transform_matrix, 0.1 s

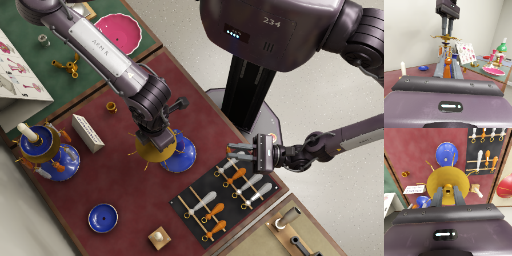R 383 -131 292, 1 0 -100, 41 91 0, 26. L 292 60 201, 38 -90 20, -92 -39 0, 17. Base. Camera 656 92 1387, -30 -13 -95, -44 90 2
right matrix: -0.912 0.410 0.007 0.383 0.410 0.912 -0.005 -0.131 -0.008 -0.001 -1.000 0.292; gripper: 0.026
left matrix: -0.077 -0.922 0.380 0.292 0.185 -0.388 -0.903 0.060 0.980 0.000 0.201 0.201; gripper: 0.017
base: 0.000 0.000 0.000

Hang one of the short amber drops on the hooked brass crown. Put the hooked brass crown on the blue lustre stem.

right matrix: -0.913 0.407 0.006 0.354 0.407 0.913 -0.006 -0.118 -0.008 -0.003 -1.000 0.290; gripper: 0.000
left matrix: -0.078 -0.922 0.380 0.291 0.185 -0.388 -0.903 0.060 0.980 0.000 0.201 0.201; gripper: 0.000
